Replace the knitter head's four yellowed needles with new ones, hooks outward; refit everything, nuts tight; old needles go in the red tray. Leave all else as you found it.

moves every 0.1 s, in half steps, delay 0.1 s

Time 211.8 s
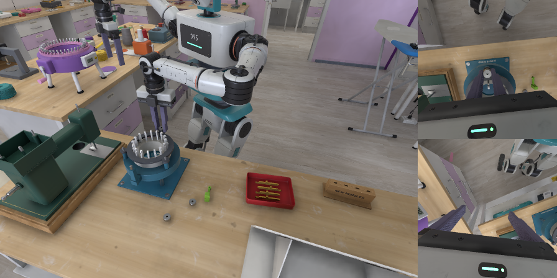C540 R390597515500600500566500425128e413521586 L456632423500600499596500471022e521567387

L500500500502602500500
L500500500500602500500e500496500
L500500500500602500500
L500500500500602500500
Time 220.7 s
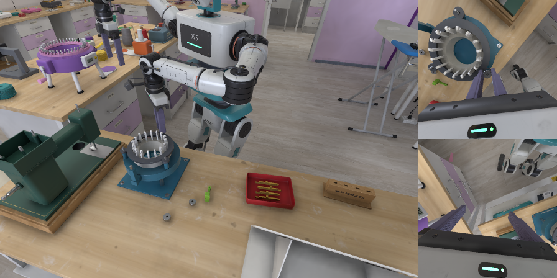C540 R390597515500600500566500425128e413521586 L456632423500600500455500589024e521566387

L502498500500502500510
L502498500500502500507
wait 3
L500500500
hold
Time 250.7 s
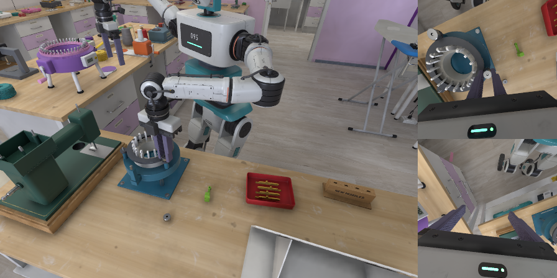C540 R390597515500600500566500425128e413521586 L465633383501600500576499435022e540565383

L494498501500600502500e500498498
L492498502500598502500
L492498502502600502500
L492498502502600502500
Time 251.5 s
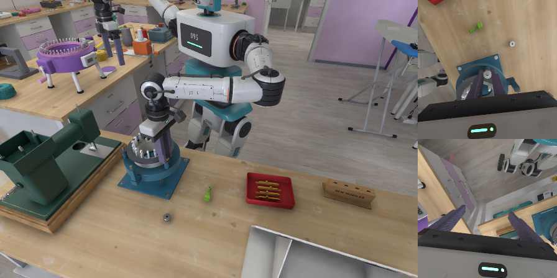C540 R390597515500600500566500425128e413521586 L466633382501600500441500419022e540566383

L493498506500600502500e498498500
L493498506502600502500e498500500
L493498506502596500500e496500501
L495498505500582500500e498498500
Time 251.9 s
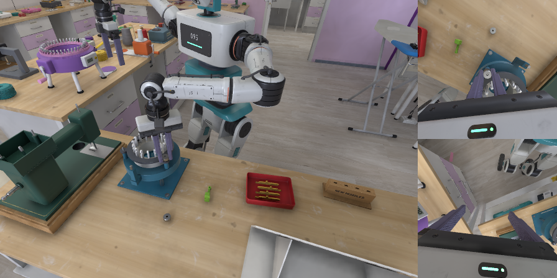C540 R390597515500600500566500425128e413521586 L465633382500600500402500480022e540565383

L495498505502566502500
L495498505502560500500
L495498505500560500500
L495498505500560502500
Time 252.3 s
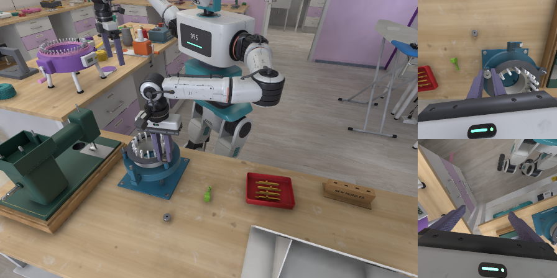C540 R390597515500600500566500425128e413521586 L465633382501600500404501528023e540566383

L497498505502556502500
L496498503500536502500
hold
L495498503500506500500
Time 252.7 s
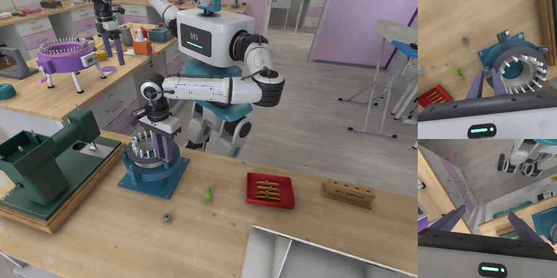C540 R390597515500600500566500425128e413521586 L465633383500600500416500554024e540566383

hold
hold
L495498503500504502510
L495498503500504502507
hold
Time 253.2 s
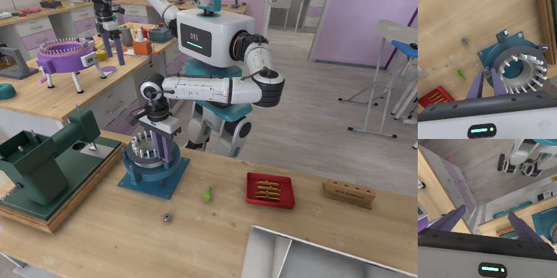C540 R390597515500600500566500425128e413521586 L465633383501600500417500555024e540566383

hold
hold
L500500500
L500500500500500500500
hold
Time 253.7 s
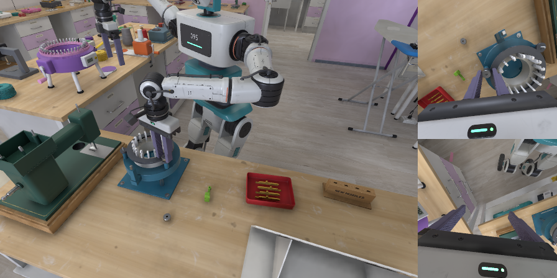C540 R390597515500600500566500425128e413521586 L465632383500600500417500556031e540566383

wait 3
L500490500
L500474500
L500450498500498500500e498476500
Re498504500 L503436493500490500506e500468500
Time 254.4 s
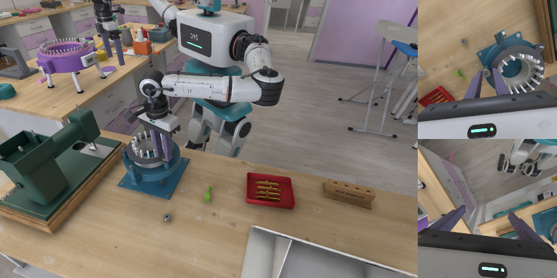C540 R390597515500600500566500425128e413520586 L465628383500600500417500556031e540563383

L507442476500460500500e504474501
L511460457500426500500e506484501
L513486442500410500500e508492500
L512518438502404500500
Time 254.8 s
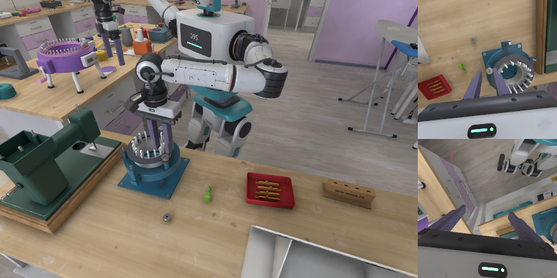C540 R390597515500600500566500425128e413521586 L466617376500600500402500520037e541559383

L509550435500402500500
L506576431500402498500
L503588428500404498500
L499590427498406500500e478532502
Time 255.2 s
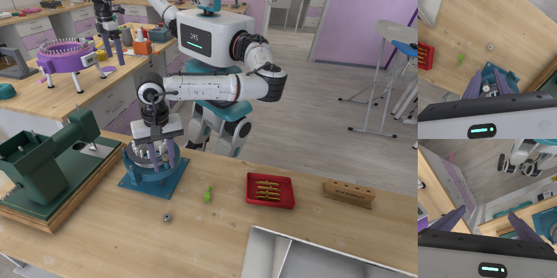C540 R390597515500600500566500425128e413521586 L468630361500600501415501448037e539566383

L498592433496416501500e472532504
L498592443498430500500e464536505
L499588465498458500500e473536506
L498576488
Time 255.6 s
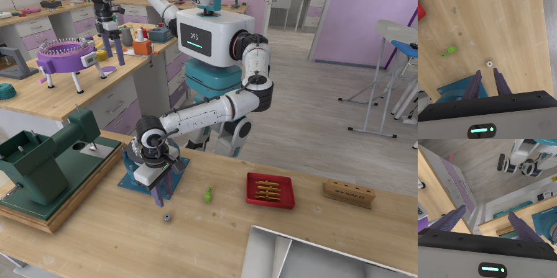C540 R390597515500600500566500425128e413522586 L468650348501600501458501409037e532573385

L498554498
L498532500
L498514500
hold
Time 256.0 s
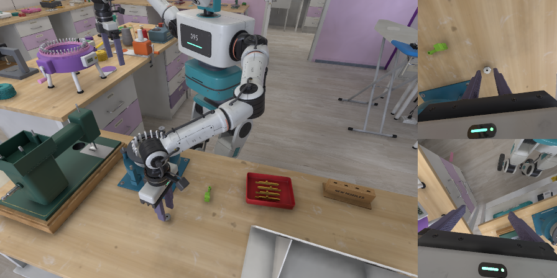C540 R390597515500600500566500425128e413521586 L468660347500600500460500408037e531577385

hold
hold
L500508500
L500518500
L500530502
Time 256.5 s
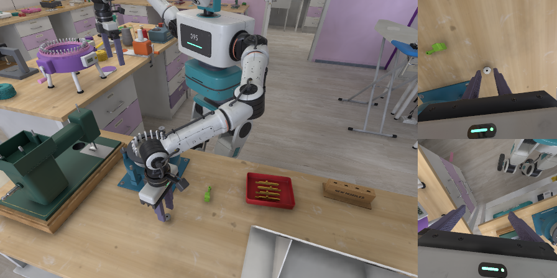C540 R390597515500600500566500425128e413521586 L468662347500600500460500408037e530578385

L502534502
L502530500
L500520500
L498510500
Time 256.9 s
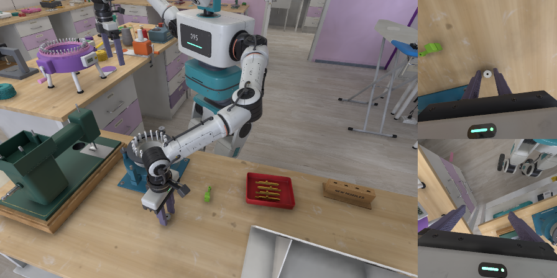C540 R390597515500600500566500425128e413521586 L468668347500600500460500408037e529581386

hold
hold
L500500500500498500463
hold
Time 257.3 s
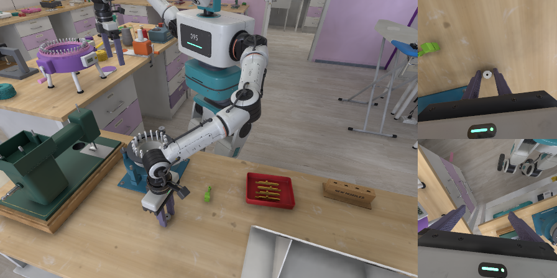C540 R390597515500600500566500425128e413521586 L468669348500600500460500408037e529581386

hold
hold
hold
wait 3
L500488500
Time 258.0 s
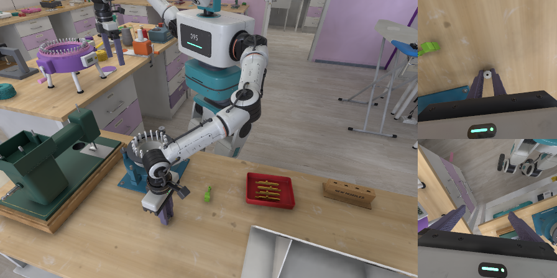C540 R390597515500600500566500425128e413521586 L468669347500600500461500408022e529581386

L500474500
L500450500
L500428500
L498404502500494500500e514452491
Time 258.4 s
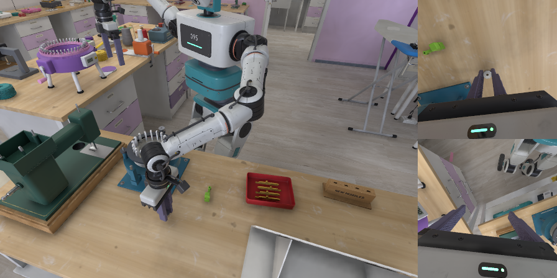C540 R390597515500600500566500425128e413521586 L468661348500600500461500408022e531579386

L492392510500482500500e509446492
L479404527502452500500
L464424542502422500500
L455438548502406500500
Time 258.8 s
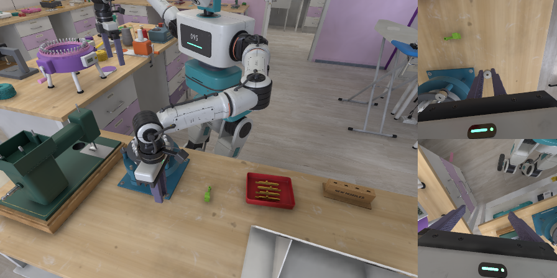C540 R390597515500600500566500425128e413522586 L463638353499600500495500400022e532567384

L453446550502402500500
L454446552502400500500e465470507
L453444550500400500500
L453444550500400500500
